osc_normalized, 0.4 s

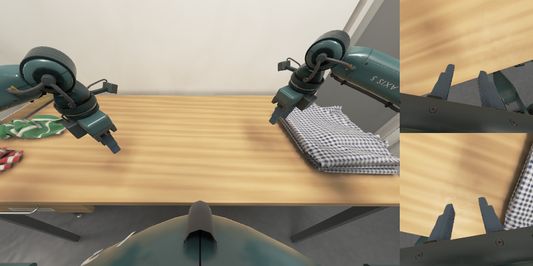R 483 -261 1002, 21 1 -98, 47 -88 9, 40. L 376 255 987, 8 1 -100, -56 -82 -5, 40. Base. Head 0 43. Camera 112 0 1278, 73 0 -68, 0 -100 0

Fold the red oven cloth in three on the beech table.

[0.000, 0.000, 0.000, 0.000, 0.000, 0.000, 0.26, 0.000, 0.000, 0.000, 0.000, 0.000, 0.000, 0.28, 0.002, 0.455, 0.001, 0.000, 0.000]
